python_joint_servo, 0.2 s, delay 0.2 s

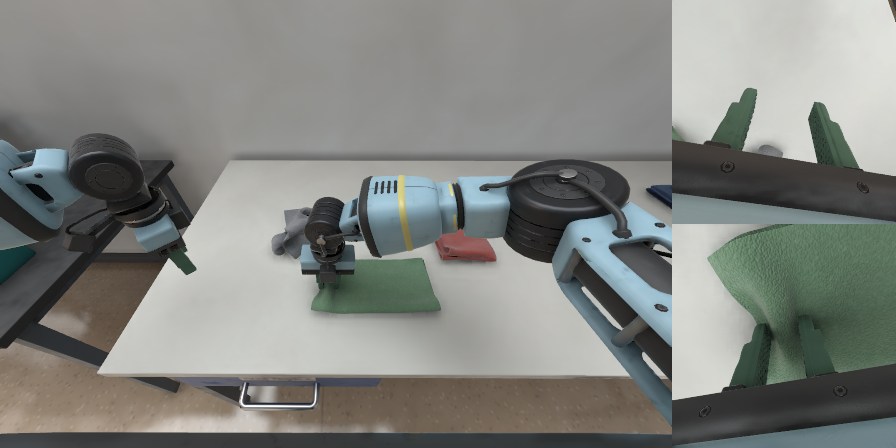R joints 116 6 -110 86 -88 69 78, 479 18 818, -1 1 -100, 1 -100 -1, 27. L joints 124 61 -98 113 93 -87 2, 462 303 944, 1 -1 -100, 77 64 0, 50. Torso joints 411. Base. Head 0 46. Camera 191 0 1319, 70 0 -72, 0 -100 0
right.servo_j([2.023, 0.112, -1.924, 1.492, -1.539, 1.211, 1.368])
right.gripper.move(0.027)
left.servo_j([2.160, 1.064, -1.707, 1.977, 1.620, -1.515, 0.034])
left.gripper.move(0.050)
torso.move(0.411)
base.move(0.000, 0.000, 0.000)
head.move(0.001, 0.798)

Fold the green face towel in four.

right.servo_j([2.021, 0.140, -1.930, 1.515, -1.548, 1.201, 1.364])
right.gripper.move(0.012)
left.servo_j([2.160, 1.063, -1.707, 1.976, 1.621, -1.515, 0.033])
head.move(0.001, 0.799)
